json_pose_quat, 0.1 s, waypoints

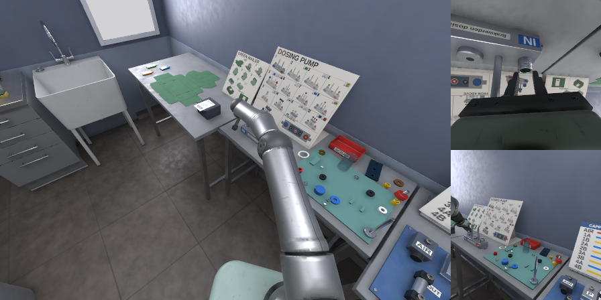R 844 242 79, 62 -18 -76, 28 96 0, 28. Base. Camera 9 169 729, 65 17 -74, 25 -97 0
{"arm": {"position": [0.844, 0.242, 0.079], "rotation": [0.340, 0.131, 0.930, -0.051], "gripper": 0.028}, "base": [0.000, 0.000, 0.000]}

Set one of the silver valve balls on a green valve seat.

{"arm": {"position": [0.844, 0.243, 0.114]}}
